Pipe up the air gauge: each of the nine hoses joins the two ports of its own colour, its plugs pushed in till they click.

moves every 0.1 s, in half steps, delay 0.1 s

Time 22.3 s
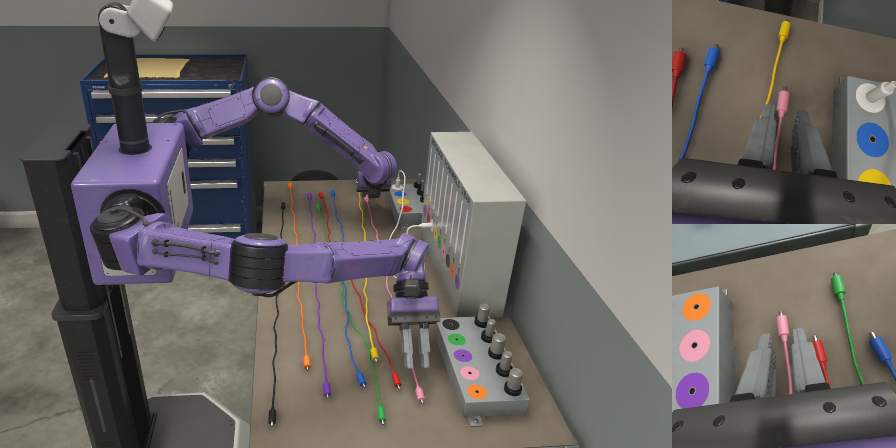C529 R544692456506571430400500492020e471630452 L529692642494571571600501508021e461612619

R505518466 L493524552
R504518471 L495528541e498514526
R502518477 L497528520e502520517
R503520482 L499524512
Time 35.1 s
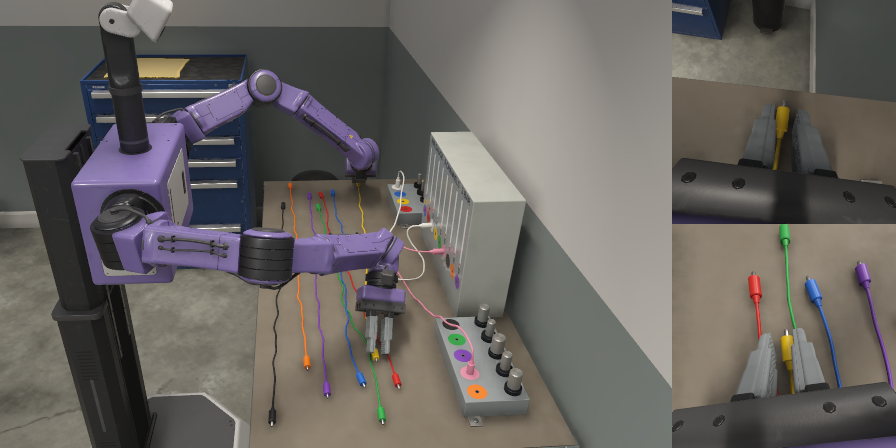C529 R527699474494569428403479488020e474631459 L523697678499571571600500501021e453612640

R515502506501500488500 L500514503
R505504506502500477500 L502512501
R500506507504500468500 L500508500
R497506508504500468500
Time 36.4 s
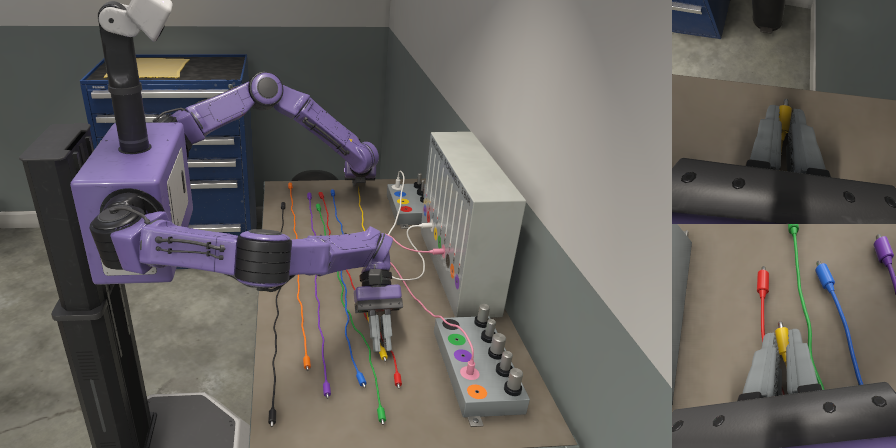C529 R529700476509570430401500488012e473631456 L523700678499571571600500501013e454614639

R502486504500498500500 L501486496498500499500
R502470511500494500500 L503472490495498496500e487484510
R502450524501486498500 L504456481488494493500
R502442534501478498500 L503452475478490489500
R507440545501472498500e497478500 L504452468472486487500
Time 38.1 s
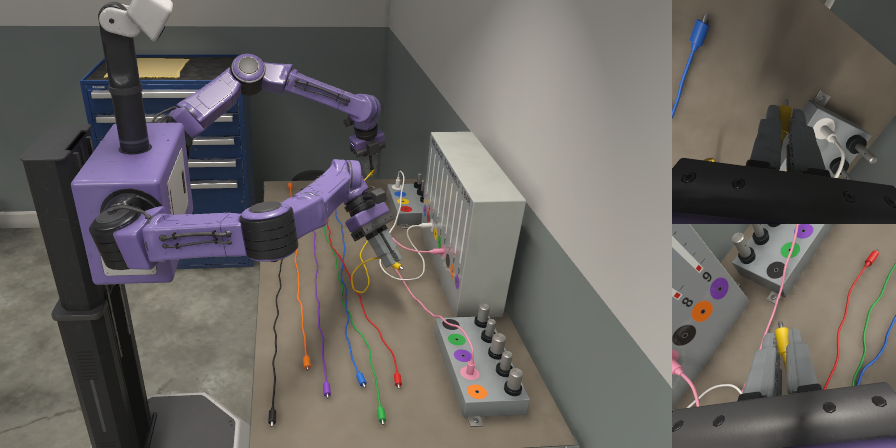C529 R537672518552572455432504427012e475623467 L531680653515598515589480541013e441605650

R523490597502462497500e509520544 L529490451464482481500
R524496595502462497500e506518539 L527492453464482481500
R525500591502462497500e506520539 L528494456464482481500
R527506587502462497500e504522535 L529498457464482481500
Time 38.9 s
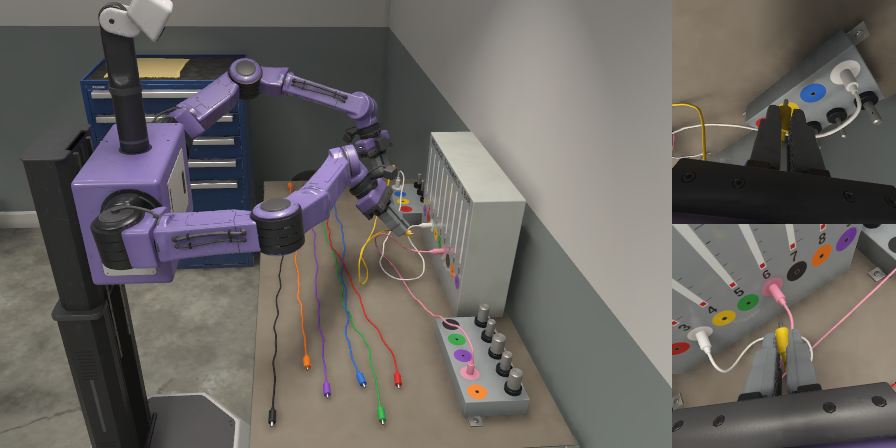C529 R546671551568572485472506404012e477630482 L542677637538590479572485568013e439610655

R536528556502462497500e500526513 L537512473464482481500
R537534545501464498500e502528511 L538514479466482482500
R539536534503466500500 L538520486469484485500
R533532522503474500500 L533520492475488487500
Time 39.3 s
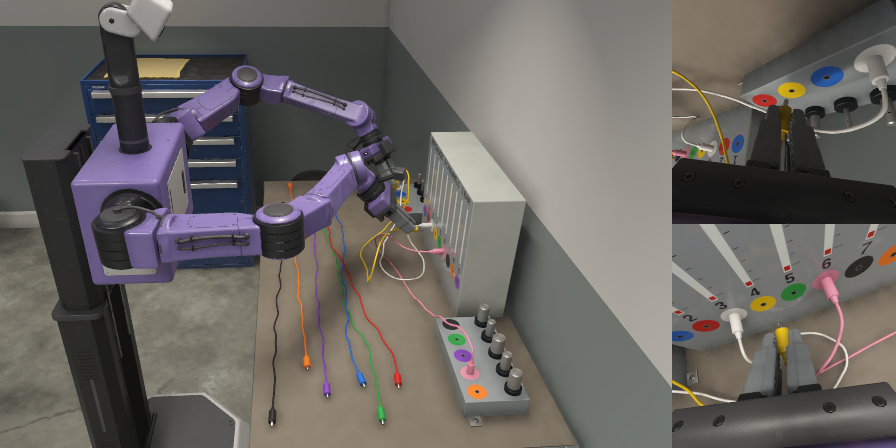C529 R552676562571571502495507400012e477634485 L548680632550579465563494577013e439616657

R526524512501480498500 L527518497483492490500
R515514504501490498500 L516510499490496493500
hold
hold
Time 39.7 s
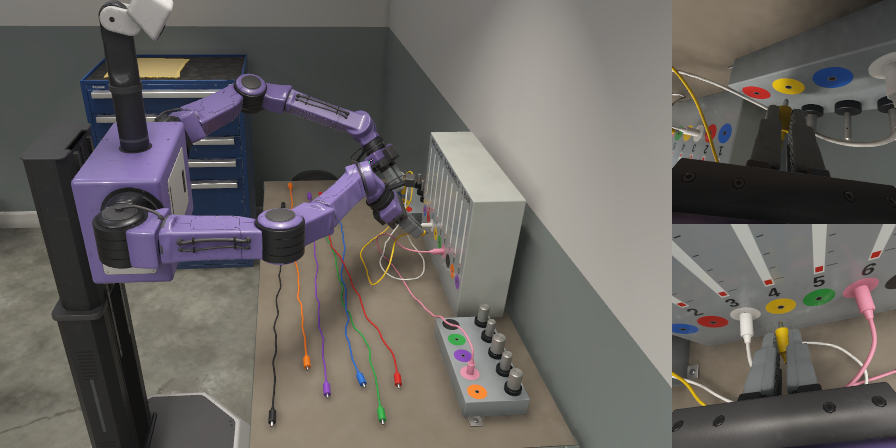C529 R557680565570571512509508401012e477637486 L553683632557571459558500581013e441622658

R498500499
hold
hold
R508500499 L498508499
R516500499 L498516499499500502500
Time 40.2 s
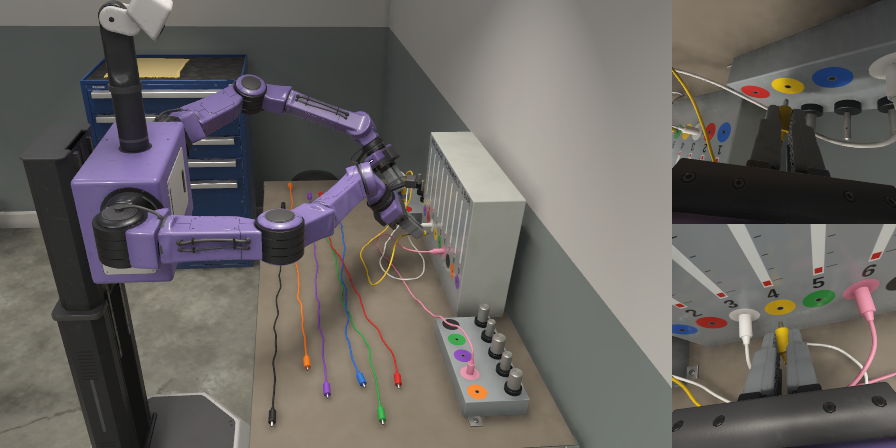C529 R557681565570570512509508401012e477637485 L553683632558571459558500581013e441622658

R521500498 L500522500
R522500501 L503522500
R522502501 L503524500502500501500
R524502501 L503526500502500504500
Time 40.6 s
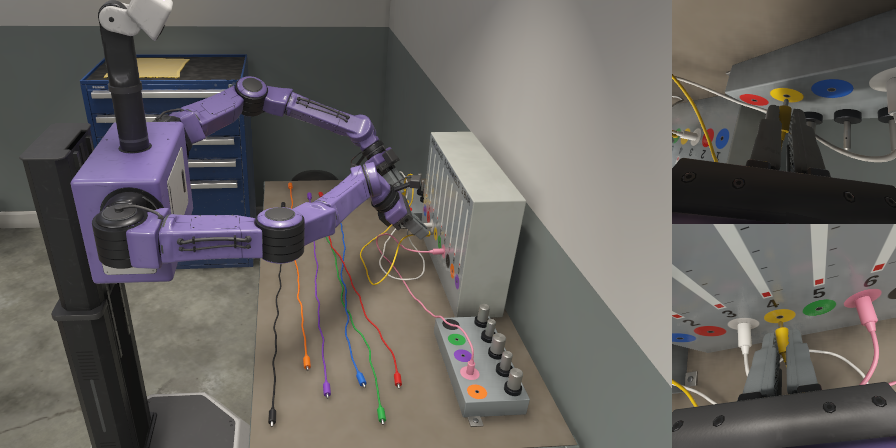C529 R560681565570571512508508401012e477637487 L553686632557571459558500581013e441624658

R527504500500502497500e496510519 L503528502
R534506498e496514522 L505536504502500507500
R537508497e496510519 L505542504
R542508497501502496500 L508548503503500510500
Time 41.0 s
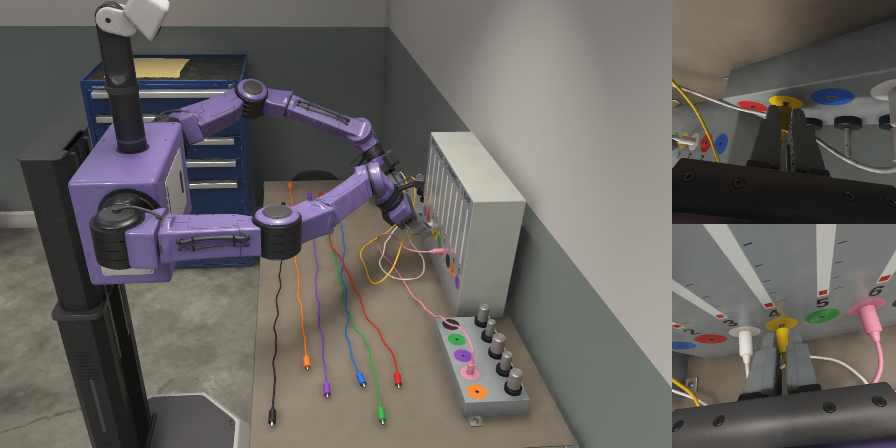C529 R562681565570571512508508401012e476638491 L553688631558571459558500582013e443626657

R547512497 L508556503
R548512496499502494500 L509554504504502511500
L509556504
R540510497 L508552503504502511500
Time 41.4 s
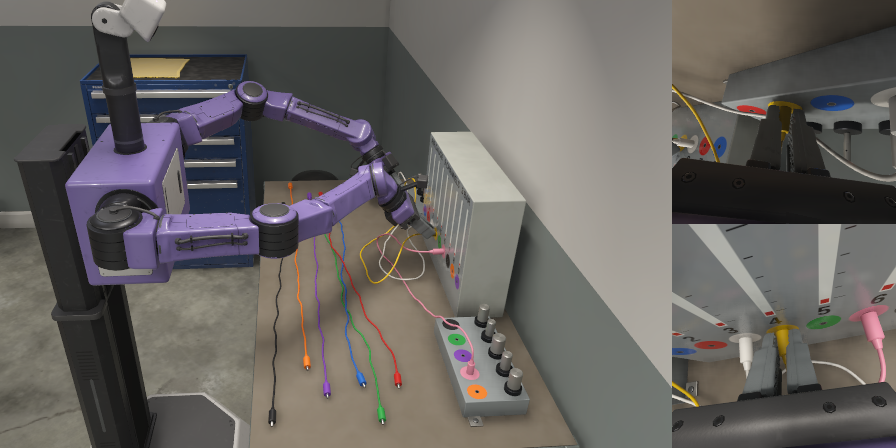C529 R564681565570571512508509401012e476639494 L553689631558571459558500582013e444627656

R522506497500502497500 L503530502502500507500
R504502498501502498500 L500506500500500503500
R501500498 L498502499499500502500
L498500499
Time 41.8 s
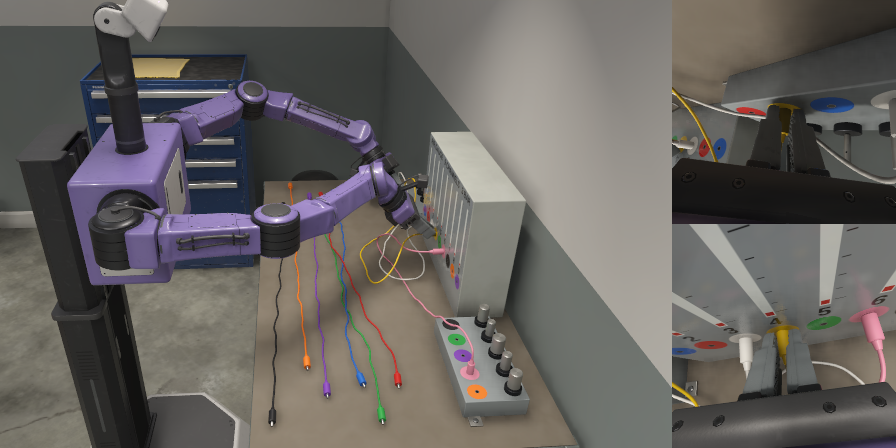C529 R564681565570571512509509401012e476638492 L553690631558571459558500582013e443626657

L500500500
hold
hold
R502500497500500500510 L500500500500500500510
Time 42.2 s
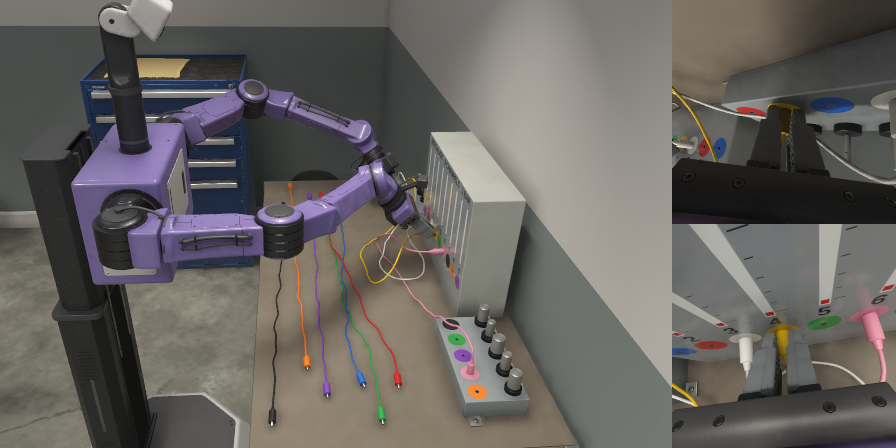C529 R564681565570571512509509401012e477638490 L553690631557571459558501582013e442625657

R501500498500500500508 L500500500500500500508
hold
hold
L500498500
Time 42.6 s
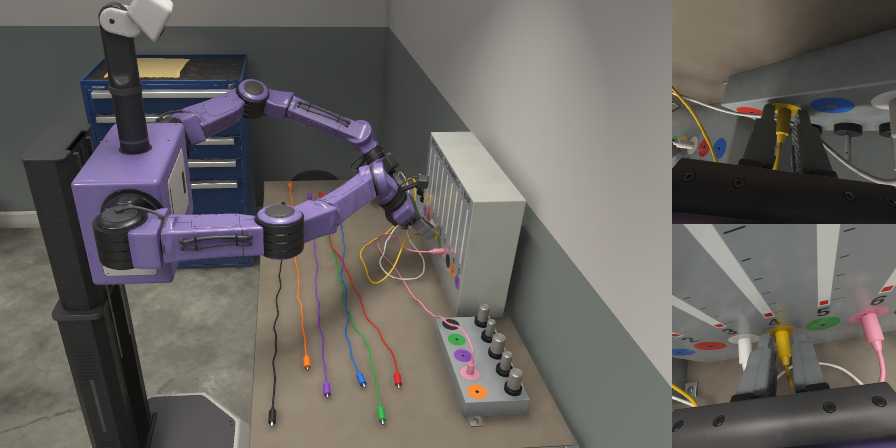C529 R564681565570571512509509401020e477637490 L553690631557571459558501582021e442625658

hold
R494494498 L497492500
R486486495e504498488 L492482504
R474470491500502500500e503492475 L483466510502500501500
R461456486500506500500 L472448514505502504500e471470516
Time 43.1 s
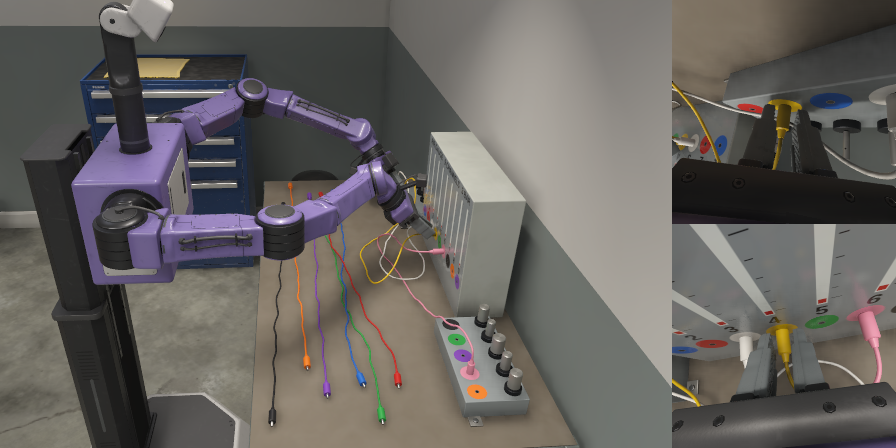C529 R563679565570571512508509401020e477637489 L553688632557571459558501582021e441625658

R449442475500512500503 L461432519511504506500e468460516
R441432462499520502500 L450422520519508511500e463452513
R440428446497528500500 L446418520525512516500
R442430434496534502500 L441420516532514521500
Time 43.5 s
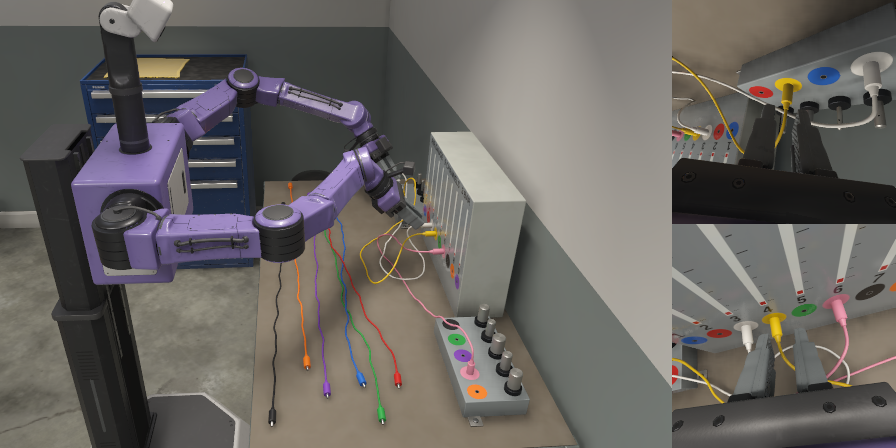C529 R554669560571571506500509400023e477634482 L546676635553576463560497580021e435618661

R447440423498538503500 L440430513533514522500
R453448415498540503500 L438440509535516523500
R459460407498540503500e489462457 L438452506535516526500
R465468402496540502500e488466456 L438460504535516526500
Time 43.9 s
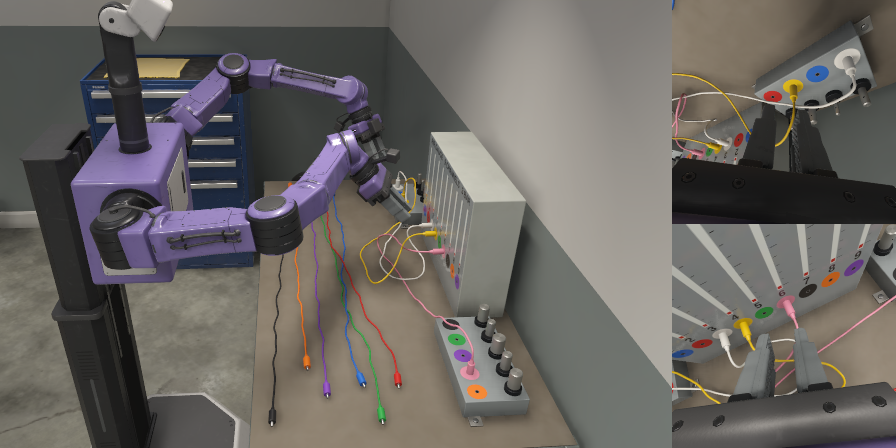C529 R545658546570571490478508403023e476625475 L535664638540588475568490573021e431608660

R469478397498540503500e487474453 L437472501537516525500
R473488393498540503500e484472451 L438480499537516525500
R475500389498540503500e484478451 L440492498537516525500
R479508387496540502500e483482450 L440500498537514525500
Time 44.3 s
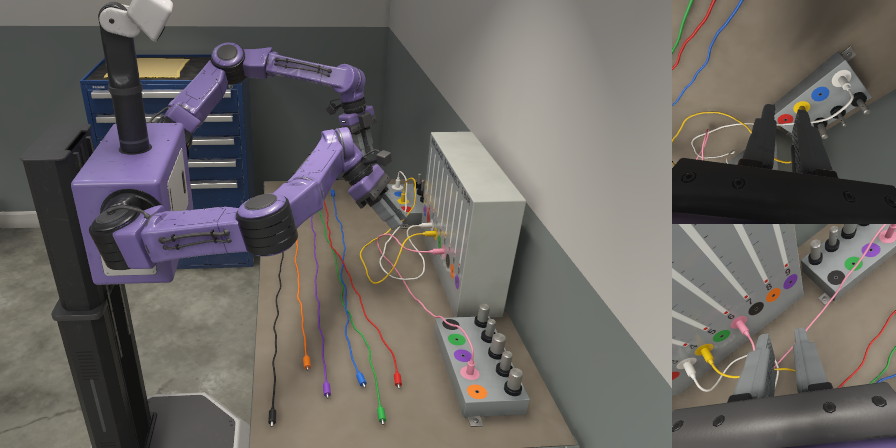C529 R539654528564572473456506410023e474620466 L524659638524597493576486563021e428600656

R482520387496540502500e483488452 L442510497535514523500
R485528386498540503500e481492451 L442520497537516525500
R486538388498540503500e482498454 L444528498535516526500
R489544387498542503500e484504458 L446536500535516526500
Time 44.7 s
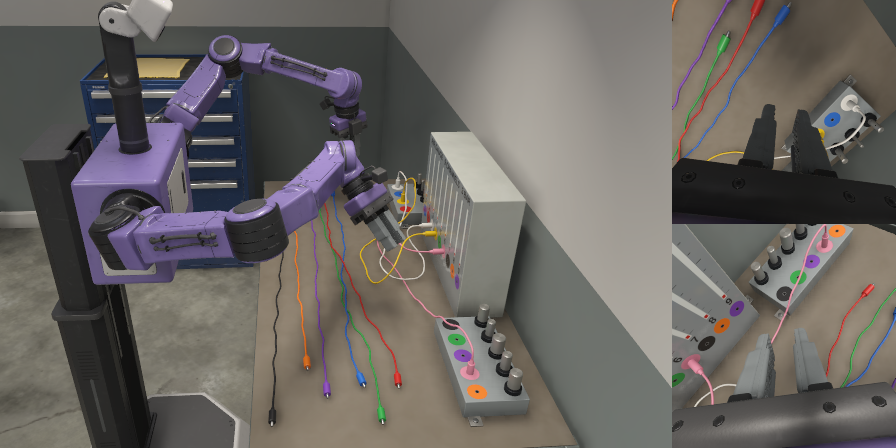C529 R536658509556572458436505423023e471617457 L514661637510599513584484553021e428594652

R489554390498540503500e486510462 L450544503535514523500
R490560396498540503500e488514466 L454550505535514523500
R491566401498540503500e490518470 L454558508535514523500
R493570405498540503500e495522479 L457560511535516523500
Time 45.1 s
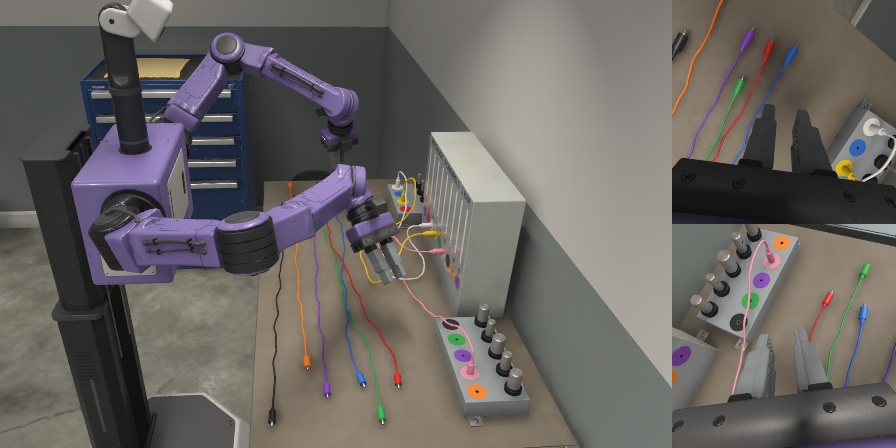C529 R534667489542572445419503441023e468619449 L505669638498594533590487542021e430591647

R494574411498540503500e498526483 L461566516535516523500
R496576418497538500500e500528487 L466568519535516523500
R496576428497538500500e504532495 L471570526533514522500
R498572439497536500500 L477570528532514521500
